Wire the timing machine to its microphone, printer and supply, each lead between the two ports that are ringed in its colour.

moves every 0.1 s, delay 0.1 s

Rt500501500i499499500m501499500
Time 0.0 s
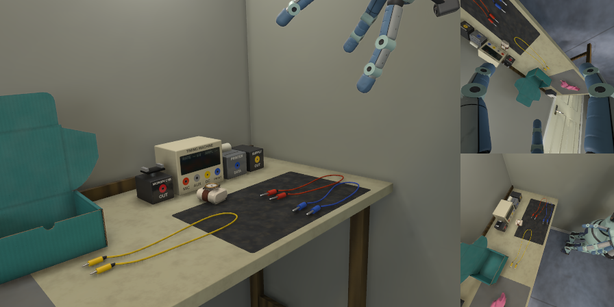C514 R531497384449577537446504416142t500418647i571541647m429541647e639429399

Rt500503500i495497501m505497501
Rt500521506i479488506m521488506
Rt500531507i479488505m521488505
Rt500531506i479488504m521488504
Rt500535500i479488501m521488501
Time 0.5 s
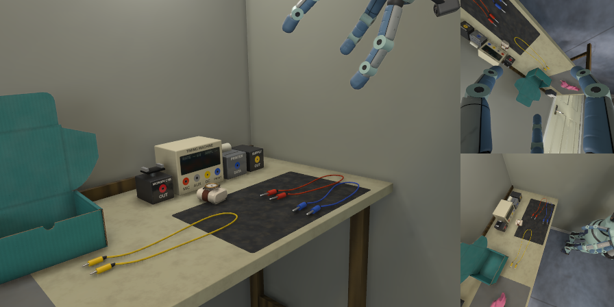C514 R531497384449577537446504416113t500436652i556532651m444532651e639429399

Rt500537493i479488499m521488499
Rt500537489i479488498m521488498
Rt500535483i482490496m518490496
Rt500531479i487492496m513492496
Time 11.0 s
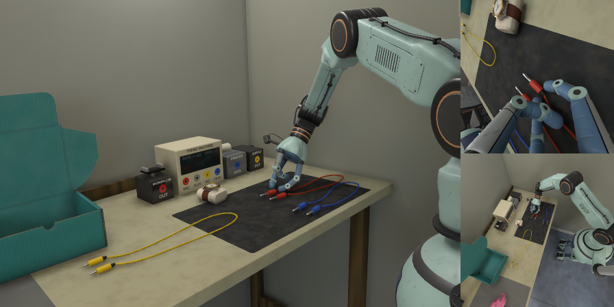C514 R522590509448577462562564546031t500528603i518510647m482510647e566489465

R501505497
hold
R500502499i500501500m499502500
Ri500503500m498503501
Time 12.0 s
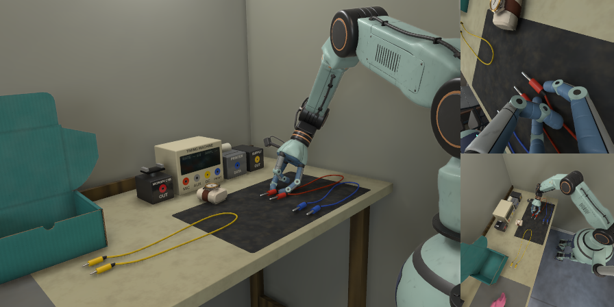C514 R523592508448577462561564546030t500528603i518510646m483510646e566488465

Rm498501501
hold
Ri491496501m508497501
Ri485493495m515492494
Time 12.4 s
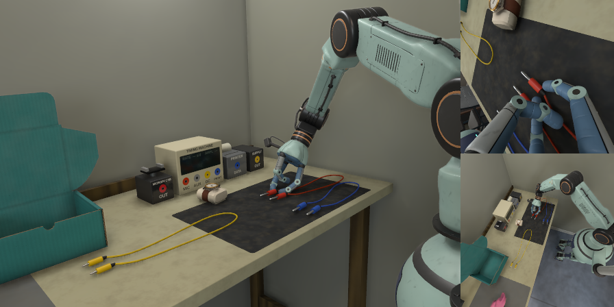C514 R523592508448577463562564546029t500528603i518509646m483509646e566488465

Ri487494495m514493494
Ri490495495m510495495
Ri493498497
Rm507499498
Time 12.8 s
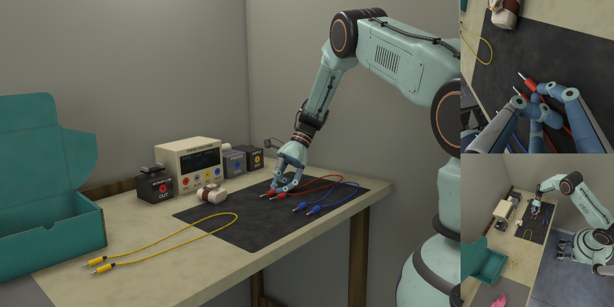C514 R523593507448577462562564546015t500528603i509503645m491503644e566489465

Rt500500499i493500497
Rt500500498
hold
hold
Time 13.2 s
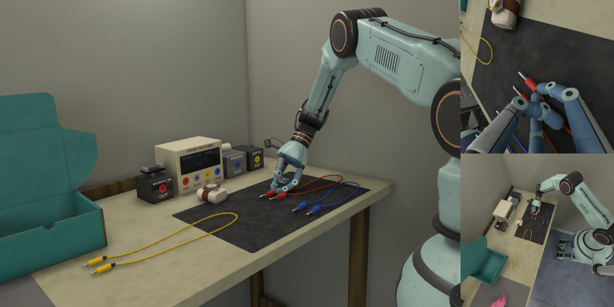C514 R523593507448577462562564546015t500528601i509503645m491503645e566489465

hold
R500495500t500500499
R500488500
R500480500t500500501
R500475500
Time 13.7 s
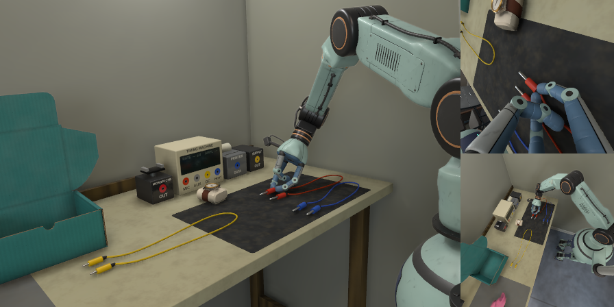C514 R523590508448577462562564546015t500528600i509503645m491503645e566487464

R500477500
R500484500t500499498
R500493500
R500498500
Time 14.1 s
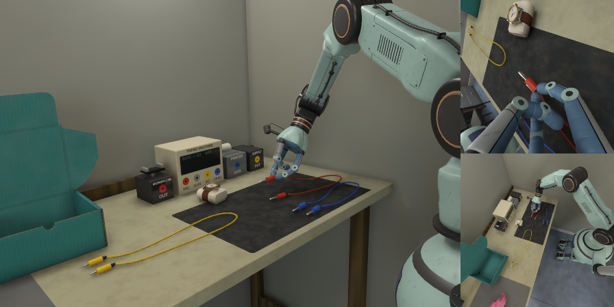C514 R523581507448577462562564546015t500528601i509503645m491503645e567481462

hold
hold
R498498500500502499500
R496496499501504498500
R493492497502507497500
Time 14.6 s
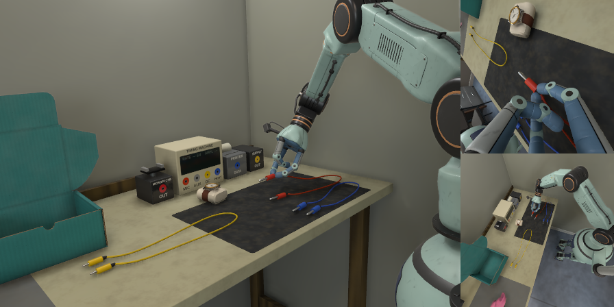C514 R522580508448577463563564545015t500527599i509503645m491503645e566480461

R490488496502511495500
R487484495503514494500
R485483494504516494500
R484482493505517495500
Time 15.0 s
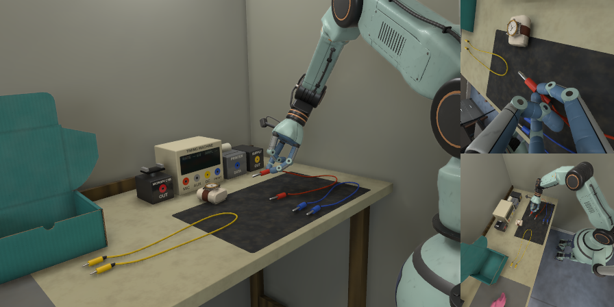C514 R518576506449582473573558537014t500527599i509503645m491503645e564471456

R483483492505518495500
R482486492505518496500
R479490492505518496500
R476494491504517497500
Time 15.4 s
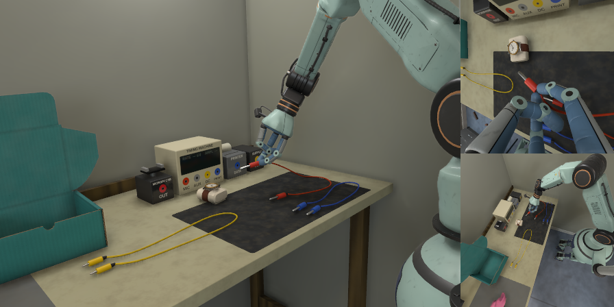C514 R511569504450587493584550519015t500527599i509503645m491503645e561459444

R474497490504517498500
R473499489505518499500
R472500489505518500500
R471500489505518501500
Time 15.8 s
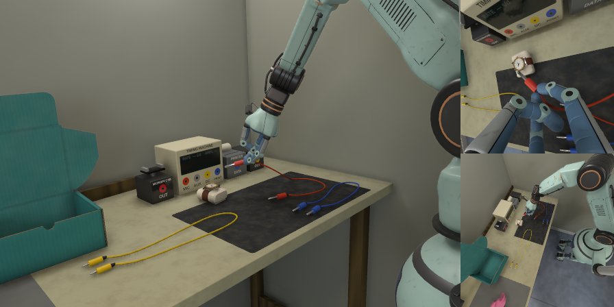C514 R500568501454588511589546499014t500527599i509503645m491503645e556453436

R472502490505518502500
R472504490505518503500
R472507490505518503500
R473510491505518504500
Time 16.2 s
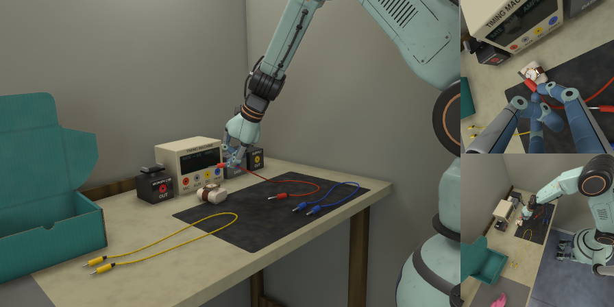C514 R488568497458586529585549479014t500527599i509503645m492503645e549452429

R475512493505517504500
R478514496505517505500
R480514500506517506500
R484513504506515506500
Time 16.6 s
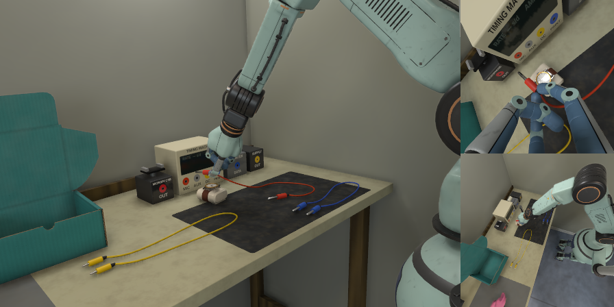C514 R477574495463581546574555462015t500527599i509503645m492503645e540456427

R488512506505512505500
R493509505504509503500
R496506504503505502500
R498503502501502501500
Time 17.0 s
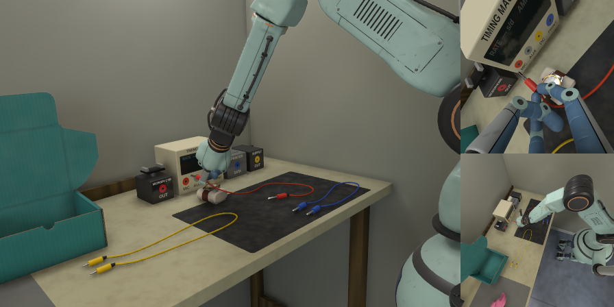C514 R472579498468575558562563453014t500527599i509503645m492503645e532462427

hold
hold
hold
hold
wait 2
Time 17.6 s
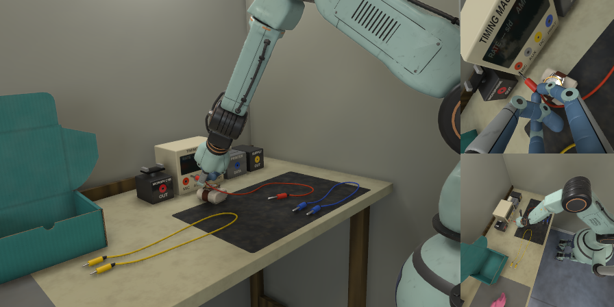C514 R472579498468574560561564453015t500527599i509503645m492503645e531463428

R499502501
R497504503500501500500
R496506506
R495508508500501500500
R495509508
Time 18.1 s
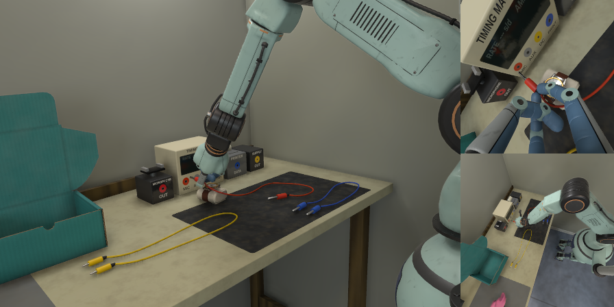C514 R471581499469574560560564452014t500527599i509503645m492503645e530465429

R494508507500501500500
R494505505
R495504504
R496504503
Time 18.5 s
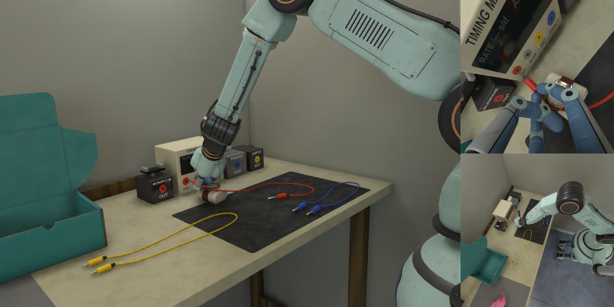C514 R468584503470574560560564451014t500527599i509502645m492503645e528469431

R495504503t500501501
R495503504
R496502504
R496501504t500499498
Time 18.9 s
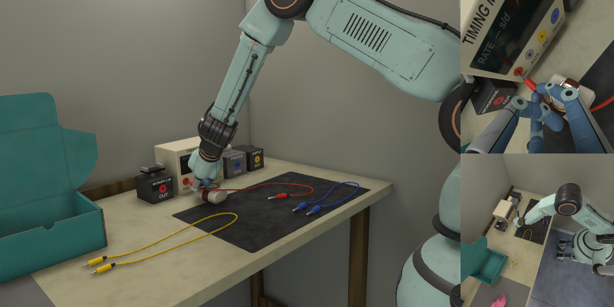C514 R466585504470574560560564451014t500528600i509501644m492503645e527470431

R497501504
hold
hold
hold
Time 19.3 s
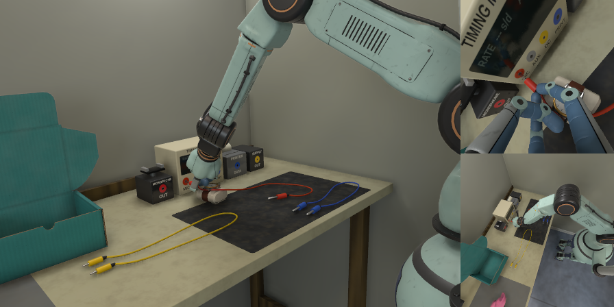C514 R465586505470574560560564451014t500527598i509502645m492503645e527472432

hold
R498500501t500501503
R497500503t500501504
R495499505t500501504
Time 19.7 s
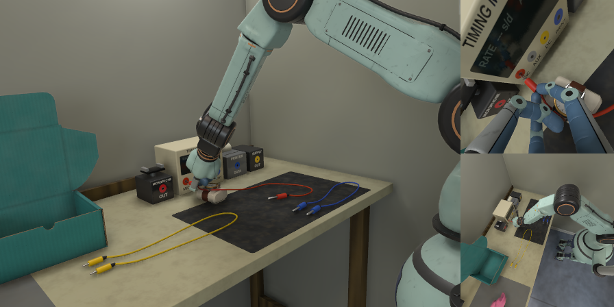C514 R465585506470574560560564451014t500527600i509502645m492503645e527472432

R493499507
R492498508t500500499i493499497
R492498508t500500498m506497497
R492498508
